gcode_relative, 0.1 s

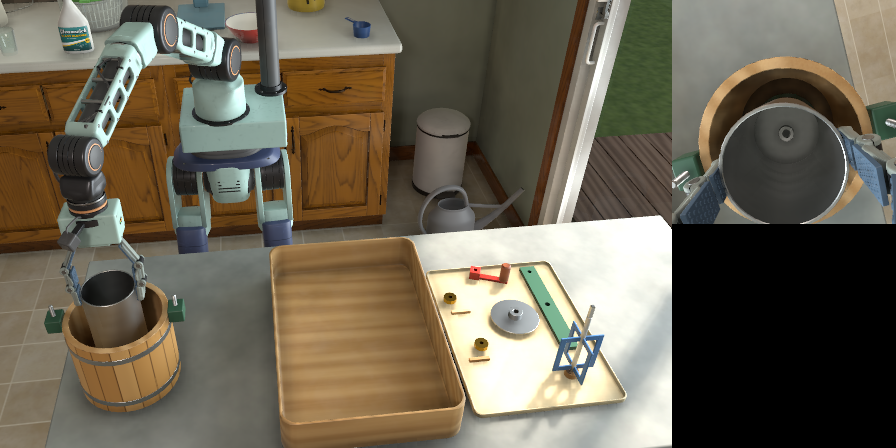R 676 -200 229, 10 1 -99, 1 -100 0, 99. Base. Camera 1632 99 1092, -79 10 -61, 12 99 0

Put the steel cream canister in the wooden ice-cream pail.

G91 G1 X-0.7 Y0.0 Z-6.5 A0.0 B0.0 C0.0 S89.3
